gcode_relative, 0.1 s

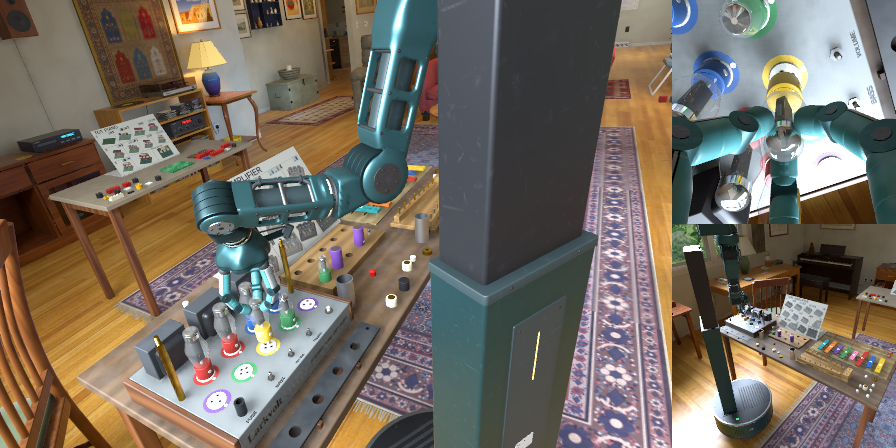R 177 327 170, 0 0 -100, -90 44 0, 19, tips 0 -16 152, 14 8 152, -17 10 151. Base. Camera -458 447 627, 80 -39 -45, -49 -86 -12

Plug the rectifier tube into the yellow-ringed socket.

G91 G1 X-0.4 Y-0.8 Z-2.1 A0.0 B0.0 C0.0 S3.3
